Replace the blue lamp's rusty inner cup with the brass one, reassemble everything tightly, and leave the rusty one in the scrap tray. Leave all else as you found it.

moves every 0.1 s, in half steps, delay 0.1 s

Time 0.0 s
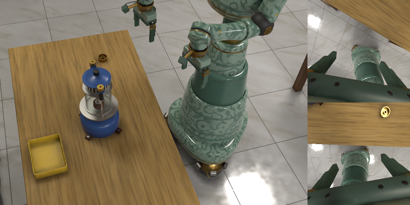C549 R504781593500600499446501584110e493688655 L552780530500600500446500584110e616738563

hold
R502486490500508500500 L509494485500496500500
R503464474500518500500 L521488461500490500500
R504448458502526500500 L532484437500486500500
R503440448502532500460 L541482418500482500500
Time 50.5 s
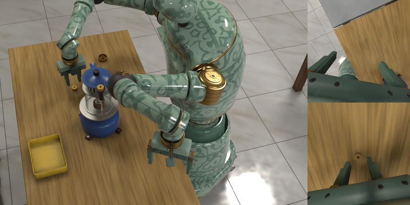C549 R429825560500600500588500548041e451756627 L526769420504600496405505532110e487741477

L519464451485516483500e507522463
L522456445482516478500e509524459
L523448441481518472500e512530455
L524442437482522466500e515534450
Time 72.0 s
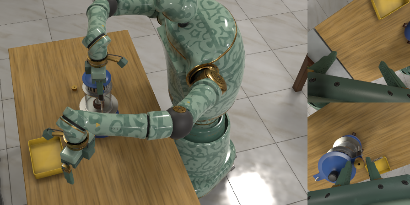C549 R467767498500600500500500400036e467729569 L458768418500600500542499591110e529726430

R502500500500606500500
R500498502502604500500
R502498500502604500500e499516494
R502500500500604502500
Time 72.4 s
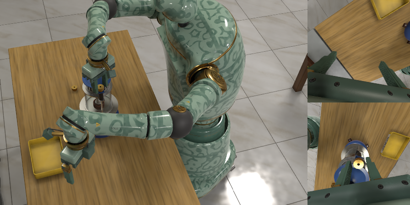C549 R467767498500600500427500431036e466731568 L458768418500600500542499591110e529726430

R502500500500604502500
R502500502500604500500
R502500500500596500500
R502498500500560500500
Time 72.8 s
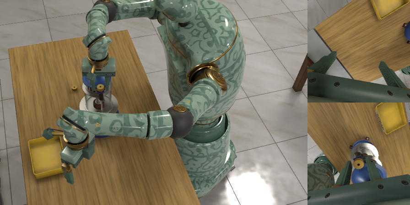C549 R467767498500600500400500504036e466735567 L458768418500600501542499591110e529726430

R502498500500520500500
hold
R502500502500500500464
hold
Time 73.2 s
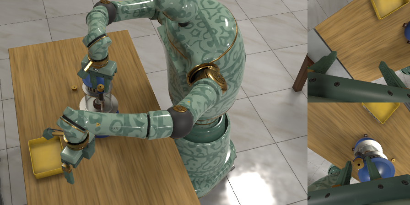C549 R467767498500600500405500531036e466736567 L458768418500600501542499591110e529726430

hold
hold
R502498500500492500500
R502498500500454500500
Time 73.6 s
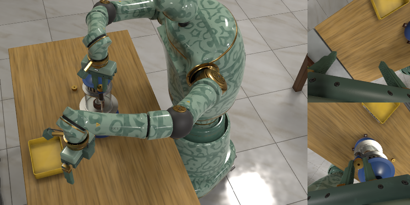C549 R467767498500600500405500531022e466736567 L458768418500600501542499591110e529726430

R502498500500414500500
R502498500500398500500
R502498500500394500500
R502498500500394500500
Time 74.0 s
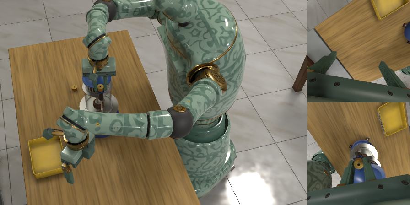C549 R467767498500600500403500478022e466733568 L458768418500600500542500591110e529726430

R502498500500394500500
R502498500500396498500
R502498500500396498500
R502498500500396500500
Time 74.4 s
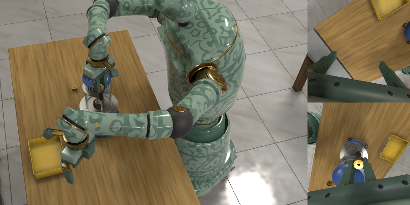C549 R467767498500600500450500413022e467729569 L458768418500600500542499591110e529726430

R502498500500394500500
R502498502500394498500
R502498502500394498500
R502498502500394500500
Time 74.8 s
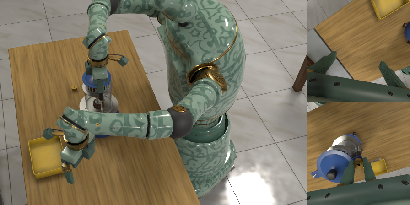C549 R467767498500600500528500404022e468726569 L458768418500600501542499591110e529726430

R502498500500396500500e502498498
R502496502500396500500
R502496502500394500500
R502496502500394500500
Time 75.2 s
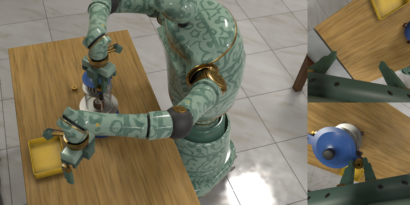C549 R467767498500600500589500454022e468725569 L458768418500600500542499591110e529726430

R502496502500394500500
R502496502500394500500
R502496502500394500500
R502496502500394498500
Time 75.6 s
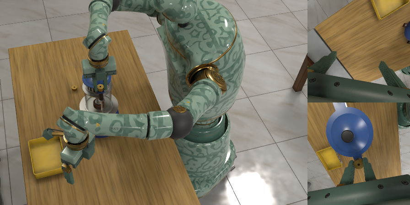C549 R467767498500600500594500533022e469722570 L458768418500600501542499591110e529726430

R500496502500396498500
R500496502500396498500
R500496502500394498500
R500496502500396498500
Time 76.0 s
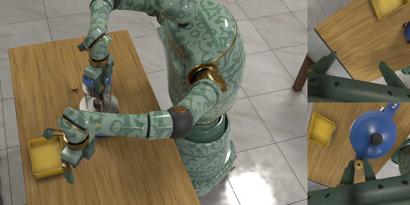C549 R467767498500600500540500591022e470721570 L458768418500600501542499591110e529726430

R500496502500396500500
R500496502500394500500
R500496502500404500514
R500496502500438500500
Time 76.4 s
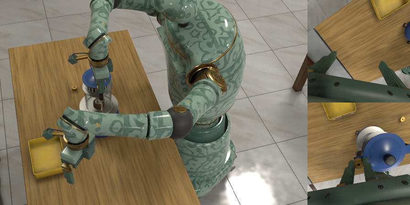C549 R467767498500600500462500592022e471720570 L458768418500600501542499591110e529726430

hold
R502500500
hold
R502500500500500500500
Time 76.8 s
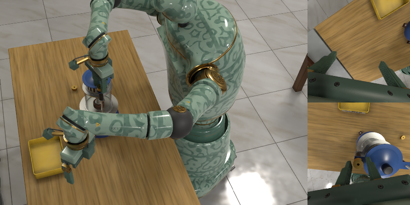C549 R467767498500600500438500579036e471719570 L458768418500600501542499591110e529726430

hold
hold
R502498500500544500500e494510497
R502498500500590500500
R500498502500606500500
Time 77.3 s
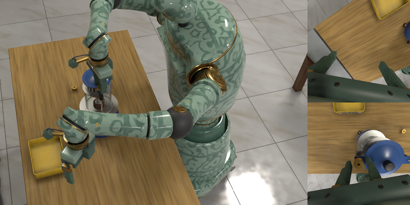C549 R467767498500600500458500591036e471720570 L458768418500600501542499591110e529726430

R500498502500604500500
R502500500500604500500
R502500500500606500500
R502498500500606500500
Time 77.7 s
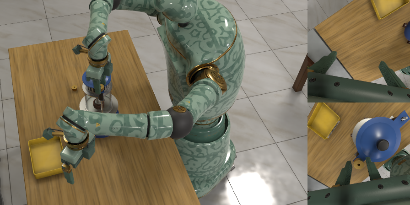C549 R467767498500600500537500593036e470721570 L458768418500600501542499591110e529726430

R502498500500606500500
R502500500502604500500
R502500502502604500500
R502498502500606502500
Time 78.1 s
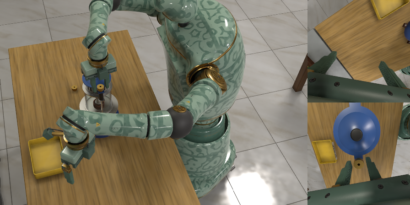C549 R467767498500600501593499537036e470722570 L458768418500600501542499591110e529726430

R502498500500606502500e494512501
R502498500500606500500
R500500500500604500500
R500500502500604502500
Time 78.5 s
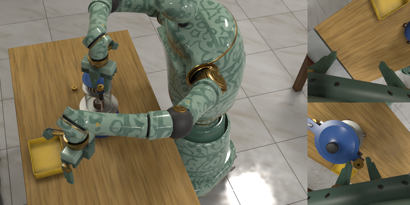C549 R467767498500600500591500458036e469724569 L458768418500600501542499591110e529726430

R502500500500604500500
R502498500500604500500
R502498500502606500500
R502498502502604500500
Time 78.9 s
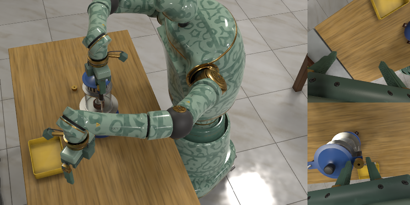C549 R467767498500600500522500402036e468726569 L458768418500600501542499591110e529726430

R502500500500604502500e494516497 Le502500500
R502500500500606502500
R500500502500604500500
R500498502500606500500
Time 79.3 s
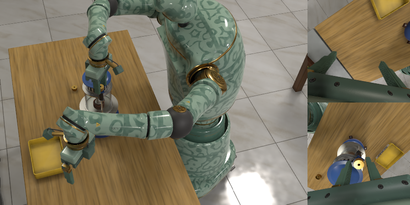C549 R467767498500600500453500412036e467728569 L458768418500600501542499591110e529726430

R502498500500604500500
R502500500500604500500
R502500500500606500500e497516495
R502500502502606500500
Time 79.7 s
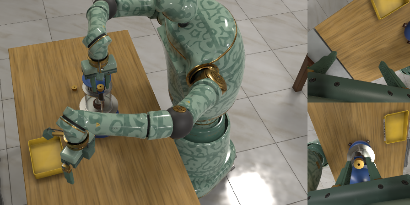C549 R467767498500600500404500473036e466731568 L458768418500600501542499591110e529726430

R502498500502596500500
R502500500500558500500
R502500500500520500500
hold
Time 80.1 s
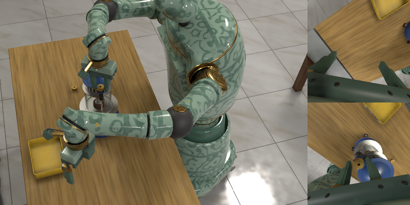C549 R467767498500600500405500530036e466733567 L458768418500600501542499591110e529726430

R502498500500498500464
hold
hold
hold
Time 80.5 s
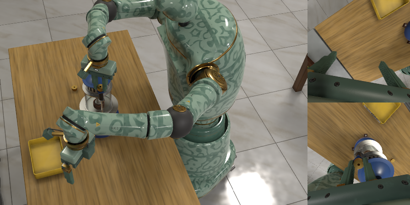C549 R467767498500600500404500529023e466733567 L458768418500600501542499591110e529726430

R502498502500492500500
R502498502500456500500
R502498502498416500500
R502498500498398500500e499494504
